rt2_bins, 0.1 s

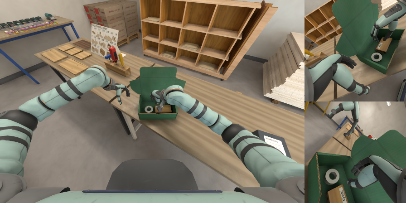R 485 -15 122, 14 10 -99, 80 57 17, 18, tips 13 24 104, 18 55 105, 3 55 105. L 474 162 158, -30 -16 -94, -90 37 22, 66, tips 13 0 105, 17 -78 105, 3 -79 105. Base. Head 0 49. Camera 93 1 610, 62 0 -78, 0 -100 0

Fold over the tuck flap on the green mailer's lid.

0 127 125 129 132 124 128 199 128 131 128 128 128 128 128 128 128 126 128 131 127 138 147 47 128 128 128 128 128 128 128 128 128 128 128 128 128 128
